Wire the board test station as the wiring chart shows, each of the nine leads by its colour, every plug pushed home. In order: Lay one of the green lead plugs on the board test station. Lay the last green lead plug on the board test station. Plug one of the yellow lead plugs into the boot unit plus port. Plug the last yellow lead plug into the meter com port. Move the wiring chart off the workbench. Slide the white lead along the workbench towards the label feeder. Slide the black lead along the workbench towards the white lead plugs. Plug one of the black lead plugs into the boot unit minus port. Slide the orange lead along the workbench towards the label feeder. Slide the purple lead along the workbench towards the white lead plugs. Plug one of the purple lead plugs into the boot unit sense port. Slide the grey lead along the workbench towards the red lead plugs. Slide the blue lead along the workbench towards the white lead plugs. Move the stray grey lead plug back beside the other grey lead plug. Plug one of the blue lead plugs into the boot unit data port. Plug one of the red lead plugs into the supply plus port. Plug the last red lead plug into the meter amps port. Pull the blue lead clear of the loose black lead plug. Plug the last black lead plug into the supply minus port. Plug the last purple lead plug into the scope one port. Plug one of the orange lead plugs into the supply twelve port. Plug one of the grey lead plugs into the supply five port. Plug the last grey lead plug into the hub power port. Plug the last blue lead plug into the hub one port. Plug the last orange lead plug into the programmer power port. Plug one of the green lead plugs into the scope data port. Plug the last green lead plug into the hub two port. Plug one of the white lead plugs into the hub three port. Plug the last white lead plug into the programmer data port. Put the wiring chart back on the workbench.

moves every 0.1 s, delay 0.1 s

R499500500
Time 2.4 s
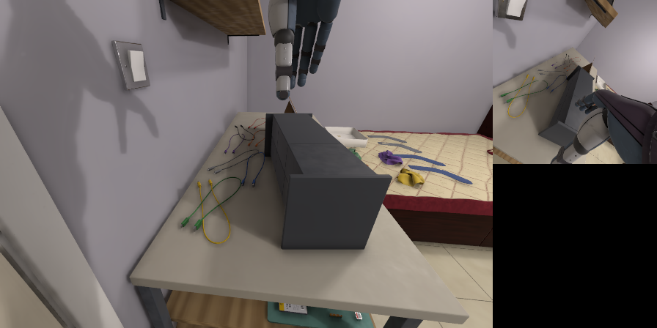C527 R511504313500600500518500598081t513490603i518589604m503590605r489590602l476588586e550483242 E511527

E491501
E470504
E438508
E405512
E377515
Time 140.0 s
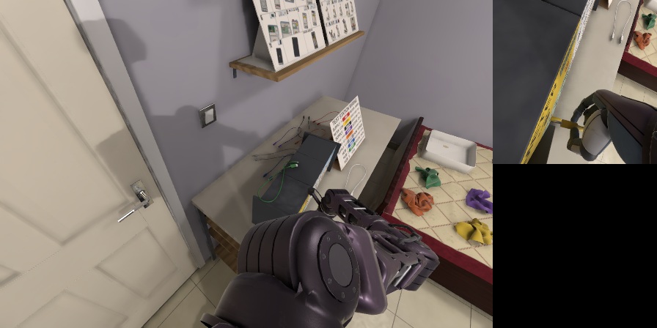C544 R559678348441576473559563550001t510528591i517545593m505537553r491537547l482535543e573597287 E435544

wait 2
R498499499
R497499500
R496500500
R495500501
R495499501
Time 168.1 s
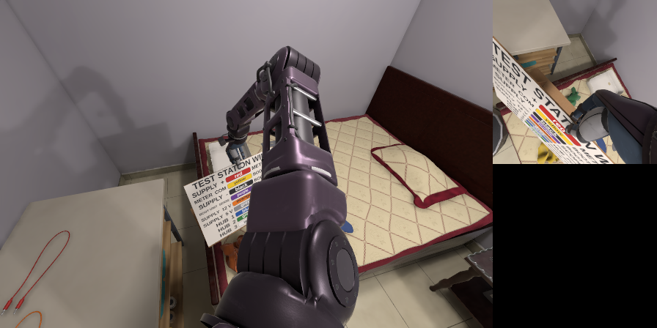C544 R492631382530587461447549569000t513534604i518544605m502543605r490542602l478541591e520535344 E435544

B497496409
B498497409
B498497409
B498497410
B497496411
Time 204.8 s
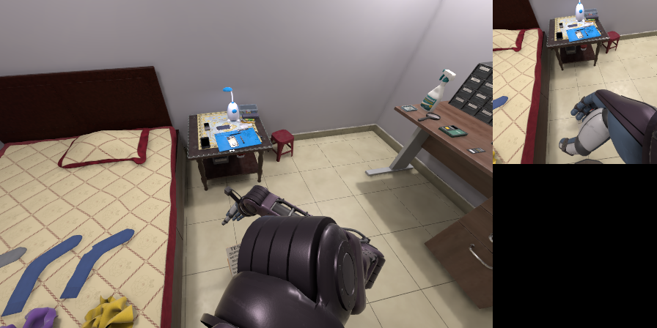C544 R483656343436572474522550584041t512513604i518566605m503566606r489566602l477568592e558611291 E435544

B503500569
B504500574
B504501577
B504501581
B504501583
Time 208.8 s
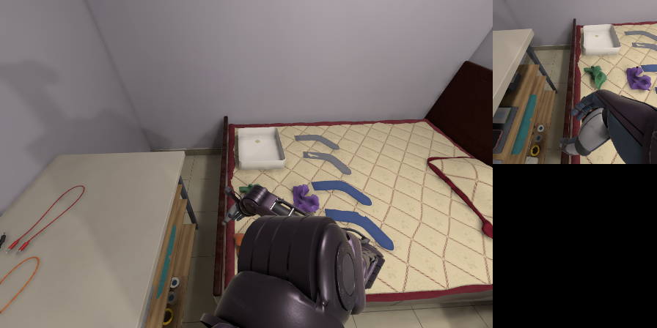C544 R483656343436572474522550584041t512513604i518566605m503566606r489566602l477568592e560611289 E435544

B501496586
B502496584
B502496584
B501497582
B501497578
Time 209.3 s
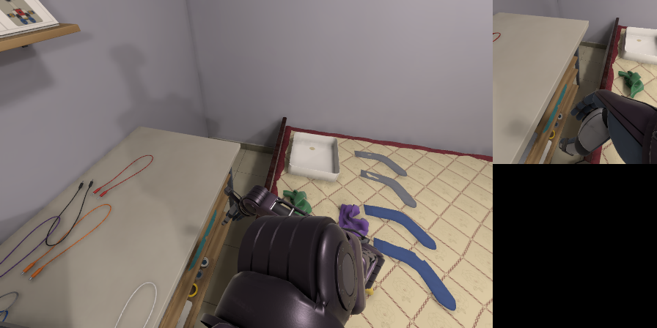C544 R483656343436573474522550584041t512513604i518566605m503566606r489566602l477568592e561611289 E435544

B501496575
B501496572
B501497565
B501498560
B501498555
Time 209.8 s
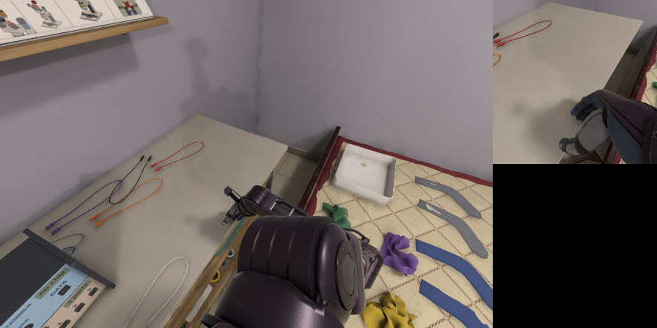C544 R483656343436572474522550584041t512513604i518566605m503566606r489566602l477568592e558611291 E435544

B501498548
B501498540
B501498534
B500498526
B500499518
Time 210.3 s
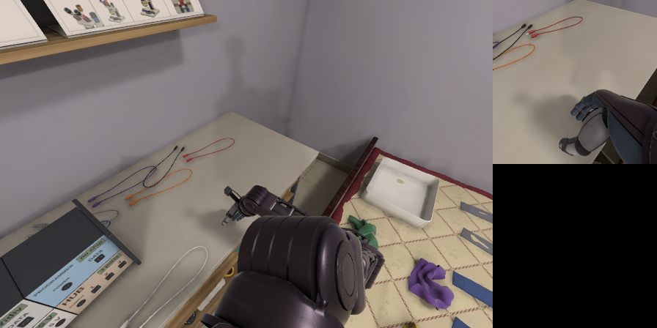C544 R483656343436573474522550584041t512513604i518566605m503566606r489566602l477568592e559611290 E435544

B500500510
hold
hold
hold
hold
Rt500498501i500503501m500497498r500499500
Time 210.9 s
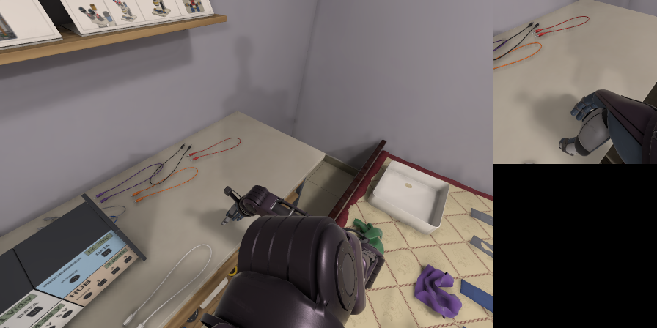C544 R483656343436572474522550584041t512513604i518566605m503566606r489566602l477568592e559611291 E435544

Rt500492501i498510501m501485491r500491497l500496500
Rt500483500i496518500m501474475r501474483l503478494
Rt501480499i496519498m502475467r502470466l505468479
Rt500484498i497513497m501487471r502479458l504471462
Rm501496484r501492473l502487468
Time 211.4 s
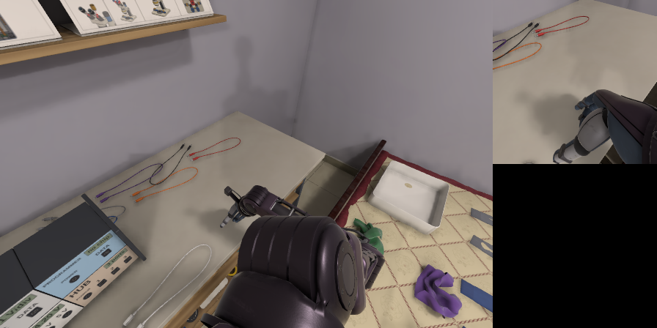C544 R483656343436572474522550584054t513495605i514586605m504538576r491537577l481540579e559611291 E435544

Rt500497499m500498493l501497482
Rm500499495r500500498
R498500497501500499500t500504501i500496501m500500496r500500497l500500496
R489500483510500497500t500510500i499490496
R479499466521501494500t500514495i500488491
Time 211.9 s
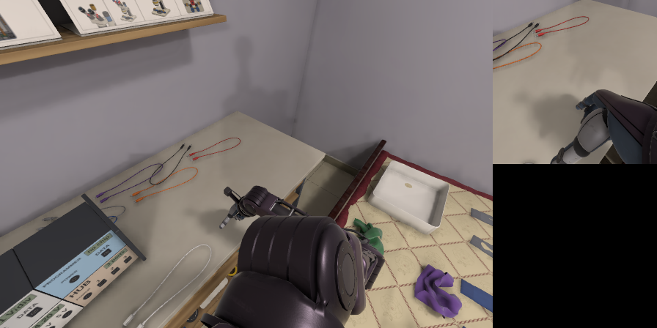C544 R483656342437573475523549584056t513491604i513584606m505536563r492533557l482532552e558611291 E435544

R472498455529501492500t500514489i500491489
R471500453531502491500t500511487i501492489e478521445
R477511465526501493500t501510491i501490494e486511466
R485521478518500495500t501510496i501490497e494504487
R493519491509500498500t501510499i501490499e498501498
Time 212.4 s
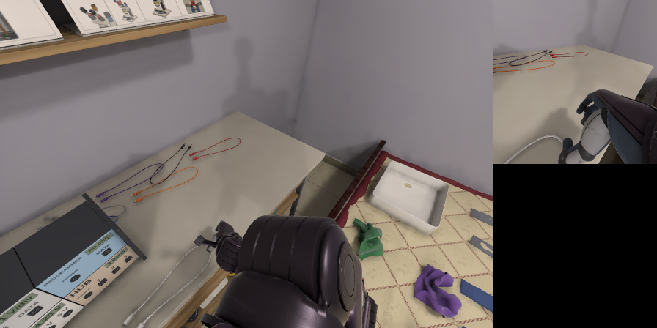C544 R471660325447584512528503596024t514513591i514564592m505537563r492533556l482533550e551620269 E435545

R497509496504500499500i500498499
R500502499t500506498i501494497m500500498r500501498l501500498
Rt500503499i500495500m501500500r500501500l501500500
Rt500500499i501495499m500500499r500501500l500500499
R499500500t501507498i502489497m500500498r500500498l500501499
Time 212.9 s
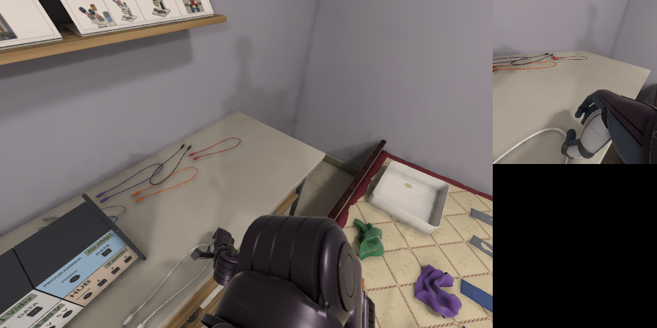C544 R471662323448584515528500596012t514522590i514556591m506537562r492534555l482533550e550620269 E435544

Rt500502501i500499501m500500501r500500501l500500501
R498500500t500502500i500498501m500500501r500500501l500500501
R498501500t500499501i499505502
hold
hold
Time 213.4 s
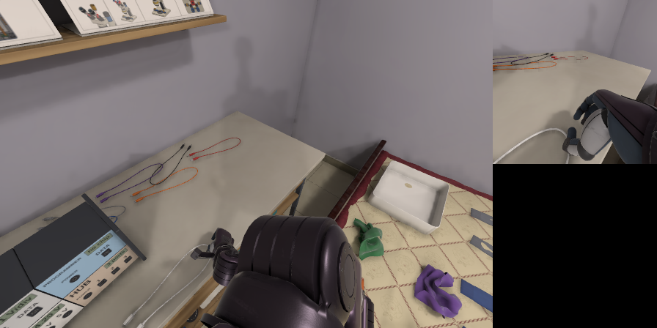C544 R470663324448584515528500596008t514524590i515554591m505537562r492534556l482533550e550621269 E435544

hold
R489505503e493504510
R481511506e484508515
R481515507e484507517
R488516504e489504510
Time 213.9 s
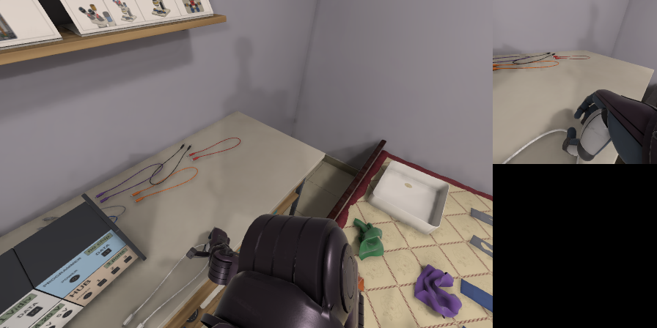C544 R466665325448584516528500596009t514524590i515555591m505537562r492534556l482533550e547622272 E435544

R495515501e494502505
R498512499
R499507499
hold
hold
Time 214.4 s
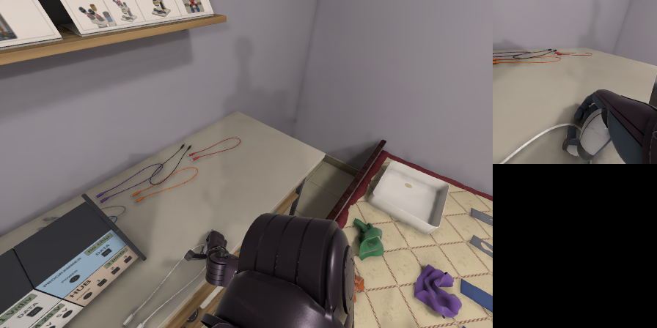C544 R464671326448584515528500596009t515524590i515555591m505537562r492534556l482533550e544623274 E435544

Rt500504501i500496501
hold
Ri501495500
Rt500502500i501495500
Ri500495500
R499501500t499501500i500495500
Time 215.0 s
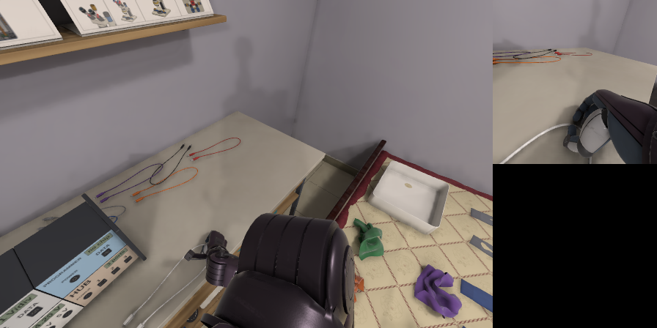C544 R464671326448584515528500596001t515529591i516548592m505537562r492534556l482533550e544623274 E435544

Rt499496500i500495500
Rt499499500i500497500
Rt500503499i501498499r500500499l501500499
Rm500500497r500500497l501500498
Rt500505499i501498499
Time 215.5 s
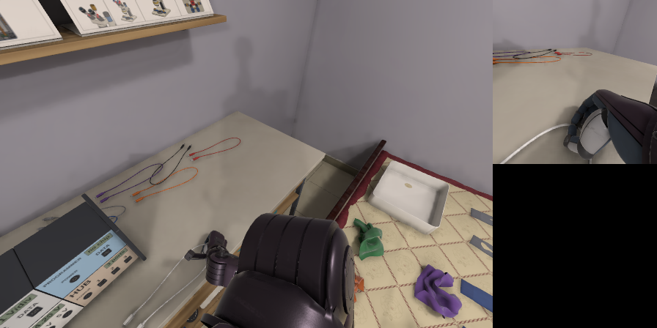C544 R464671326448584515528500596000t515530590i516544591m505537561r492534555l482533549e544623274 E435544

Ri500498499l500500498
Ri500498499m500500497r500500498l500500498
Rt500502499i500498499r500500498
Rr500500498l500501498
Rm500500498r500501498
hold
R500499499
Rl500500499
Rt500502500
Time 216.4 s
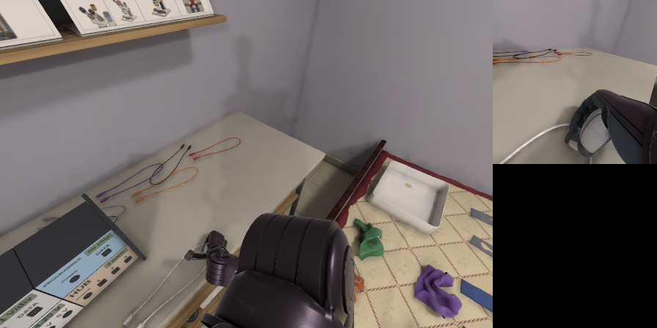C544 R464671326448584515528500596000t515532590i516543591m505537556r492535550l482534546e544623274 E435544

R499500499m500500501
Rl500500501
Ri500498499r500500501
Rm500500501
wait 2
Rl501500500
R499499500t500499500i500502500m500500502r500500501l501500501
Rt500494500i499508500m500501503r500499503l501499502
Rt500492501i499511501m500501503l500499503
Ri499509500m500501503r500499503
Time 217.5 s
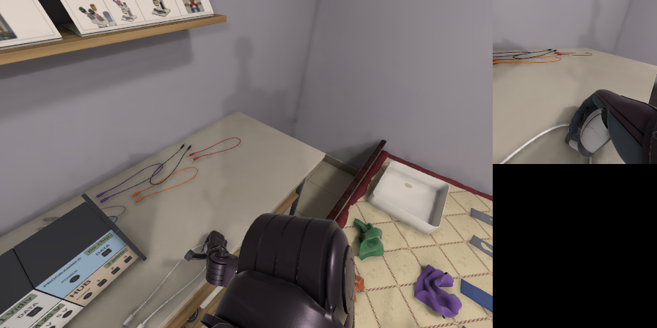C544 R464671326448584515528500596000t515531590i516545591m506537558r492535552l482534547e544623274 E435544

Ri499505500
Rm500499502l500500501
Rr500500501l500500501
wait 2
R500499499
hold
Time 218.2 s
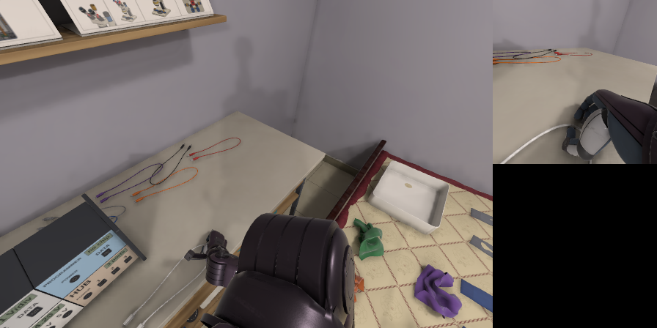C544 R464671326448584515528500596009t515524591i515555591m506536562r492534555l482533550e544623274 E435544

R500500499
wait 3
R499501499
R499502499
R499502499
Rt499500500
hold
hold
Rt499505500i500496501
hold
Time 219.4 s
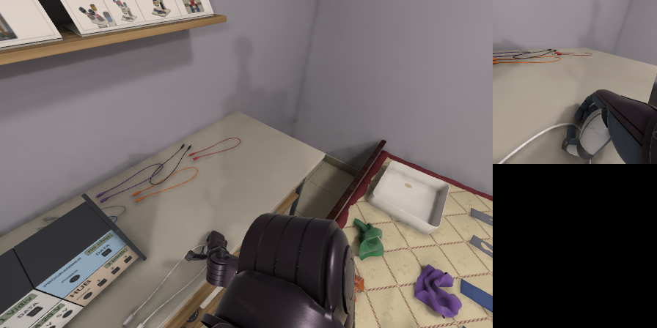C544 R464671326448584515528500596009t515524590i515555591m506536562r492534555l482533550e544623274 E435544

Ri500495500
Ri501495500
Ri501495500
R499501500t500496500i501495500
Ri500495500
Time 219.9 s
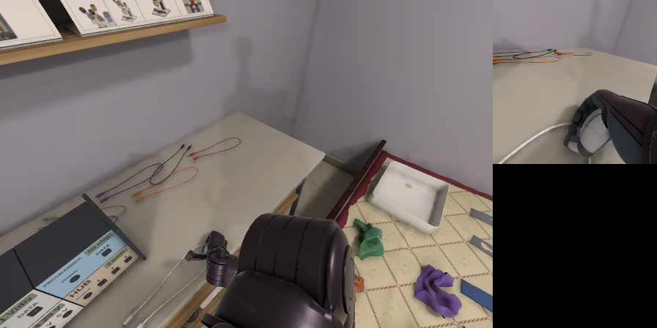C544 R464671326448584515528500596000t515529590i516547592m506536562r492534555l482533550e544623274 E435544

Rt500499500i500499500
Rt500504499i500498498m500500499r500500498l500500499
Rm500500497l501500498
Rt500504499r500500497
Ri500499500m500500497l501500498
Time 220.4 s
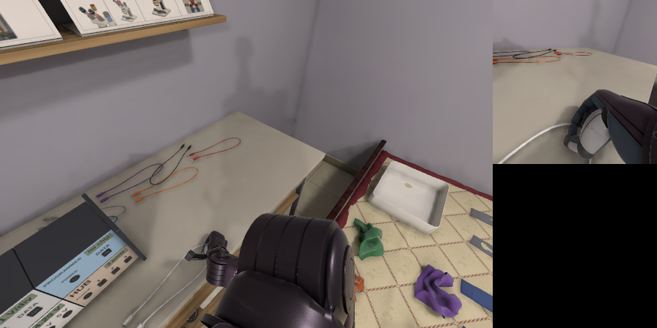C544 R464671326448584515528500596000t515530589i516543590m506536560r492534554l482533549e544623274 E435544

Rt500502500m500500497r500500498l500500498
Ri500499500r500500498
Rt500502500i500498500m500500498l500501498
Rr500501498
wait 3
R499502500
Rr500500501l500500501
Rm500500501
R499501500
hold
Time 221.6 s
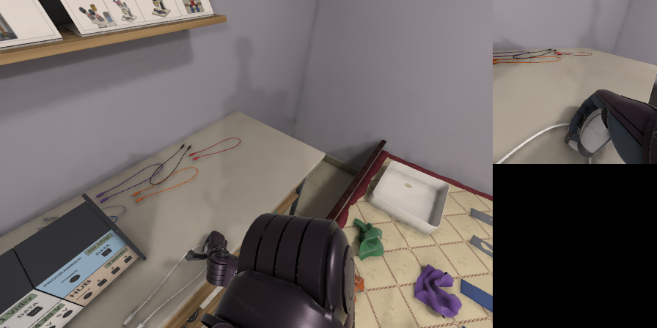C544 R464671326448584515528500596000t515532590i516543591m506536557r492534551l482534546e544623274 E435544

hold
Rt500503499
R501501503i501497499m500500499r499501499l500500499
R504501506
R508501510
R511501513r500500499
R514501516
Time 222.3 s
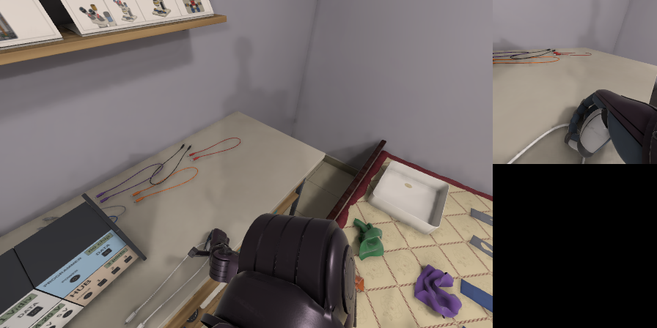C544 R467671329448584515528500596000t516531590i517542591m506536556r491535550l482534545e545623275 E435544

R516501518
R518501520
R517501520
R511501513t500504499
R504501506
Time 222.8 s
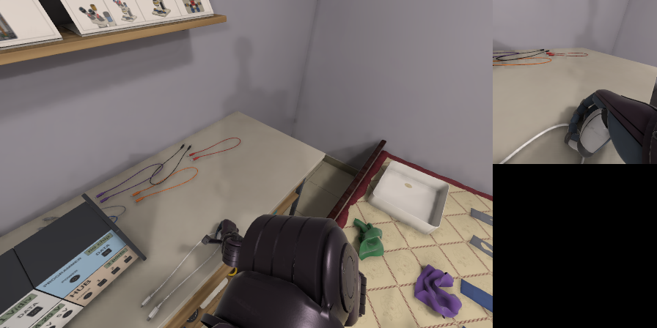C544 R474671337448584515528500596000t516531590i517542591m506536556r491535550l482534545e550619280 E435544

hold
hold
Ri500498499
hold
R505501506500502500500
R514501517500504500500t499504498
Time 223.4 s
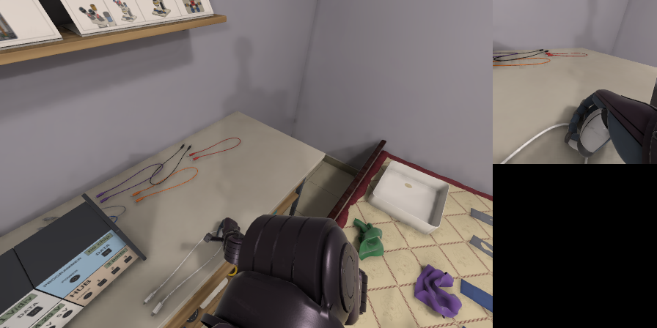C544 R475671338448584515528500596000t516532590i517541591m506536556r491535550l482534545e551619281 E435544

R522501525500506500500
R525501529500506500500
R525501529500507499500
R524500529500507499500
R524500528500507499500
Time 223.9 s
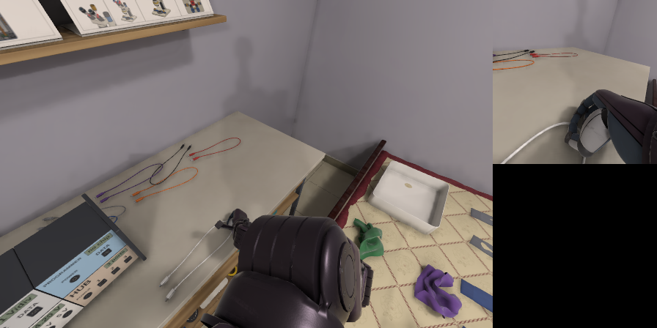C544 R484671349449584519536500593000t515532590i517541590m506536556r491535550l482534545e554616285 E435544

R524501528500507500500
R524501528500507500500t500503499
R524500529500506500500r500500501
R525500529500506500500m500500501l501500501
R524500529500507500500
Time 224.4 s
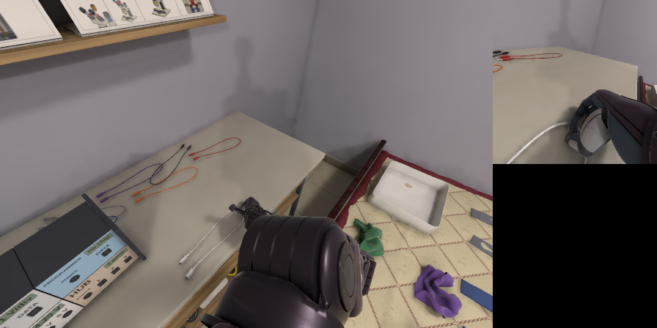C544 R496671364451584525546500589000t515532590i517541590m506536556r491535550l482534545e556614290 E435544

R524500528500507499500
R523500528500507499500
R523500528500507499500
R523500528500507500500
R523500528501506500500
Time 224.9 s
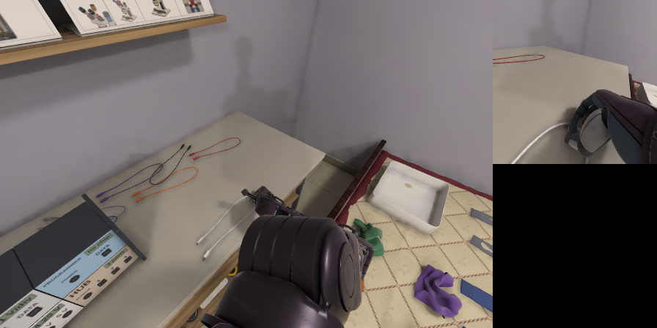C544 R509671378455584530556501583000t515532590i517541591m506536557r492535551l482534546e556611296 E435544

R524500528501506500500
R524500528500507499500
R523500528500507499500
R523500528500507499500
R524500528500506500500
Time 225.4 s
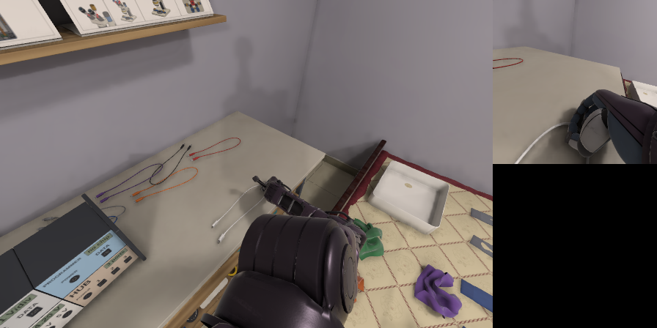C544 R522671393459584535565500576000t515532590i517541591m506536557r492535551l482534546e552609305 E435544

R524500528500506500500
R523500528500507500500
R517500521
R508500510500503499500
hold
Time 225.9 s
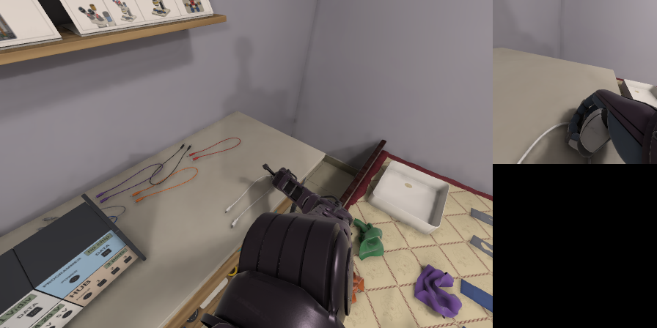C544 R532671405461584538572501570000t515532590i517541591m506536557r492535551l482534546e548606313 E435544

R500500499
hold
Ri500499500
R499499499t499500499i499503500m500500501r500500501l500500501
R499497499t499495500i498509501m499500504r500500502l500500502
R499493499t499492501i498513501m499500505r500501503l500500503
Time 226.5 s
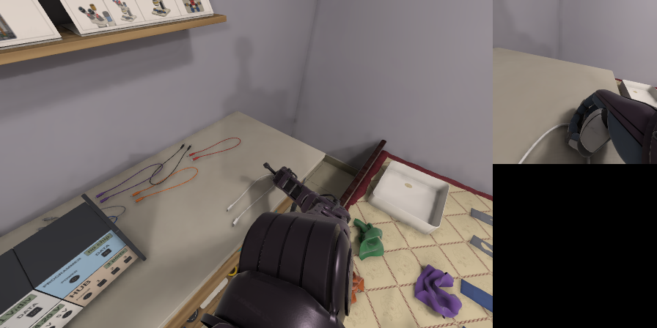C544 R533671406463584539572500569000t515532590i517541591m506536557r492535551l482534546e548606313 E435544

R499487500t500493501m500500502r500500502l500500502
R499477499t500496500i499506500m500500502r500500502
R499472499l500500501
R499479499r500499501e513489501
hold
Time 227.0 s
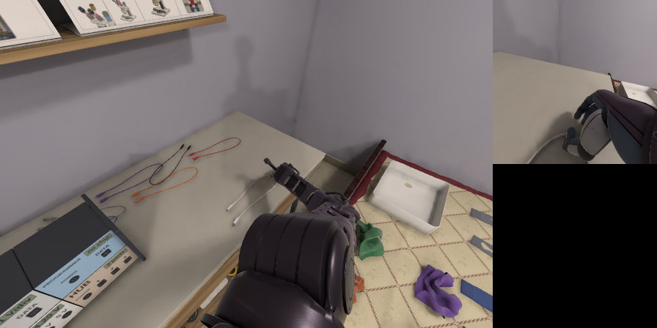C544 R533662406463584539573500569008t515525590i515555591m505536562r492535554l482534549e554602312 E435544

Rl500499501
Rr500499501
R499499499
R499487499
R499468499
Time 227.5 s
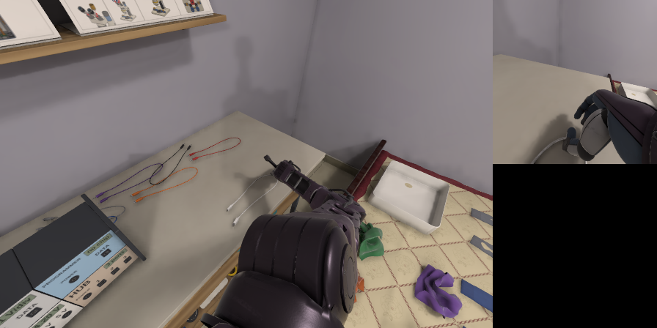C544 R533661406463584539573500569009t514524590i515555591m505536562r492534556l482533550e555601312 E435544

R499453499
R499449499e520475503
R499448500e518474504
R498450500e515476504
R498461500e510483503
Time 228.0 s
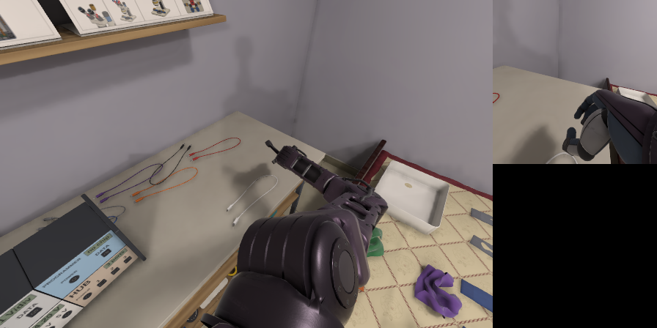C544 R533641406463584539573500569009t514524590i515555591m505536562r492533556l482533550e563592313 E435544

R498480499
hold
R499500500
hold
B500500501
